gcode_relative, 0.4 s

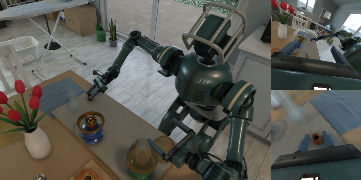R 444 -487 44, 77 -18 -62, -23 -97 -1, 46. L 485 139 331, -3 -100 -7, -98 2 17, 110. Base. Camera 857 386 880, -52 -56 -64, -76 65 4

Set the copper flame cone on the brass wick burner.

T1 G91 G1 X0.2 Y0.3 Z-1.3 A0.0 B0.0 C0.0 S6.0
